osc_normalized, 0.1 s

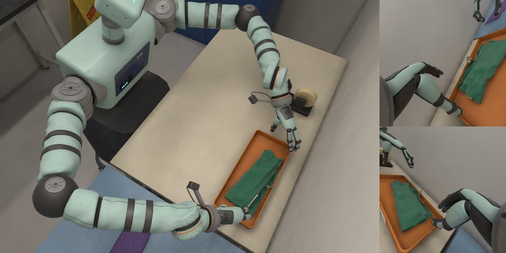R 653 -219 100, 4 44 -90, 91 36 21, 26, tips 13 20 104, 18 58 105, 3 59 105. L 680 68 99, 17 -18 -97, -83 51 -24, 81, tips 13 10 103, 18 -87 105, 3 -90 105. Base. Camera 654 -457 883, -28 44 -85, 85 52 -1

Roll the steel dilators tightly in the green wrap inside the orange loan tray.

[0.000, 0.000, 0.000, 0.000, 0.000, 0.000, 0.35, 0.000, 0.000, 0.000, 0.000, 0.000, 0.000, 0.000, 0.000, 0.000, 0.000, -0.013, -0.001, -0.022, -0.033, -0.055, -1.00, 0.000, 0.000, 0.000, 0.000, 0.000, 0.000, 0.000, 0.000, 0.000, 0.000, 0.000, 0.000]
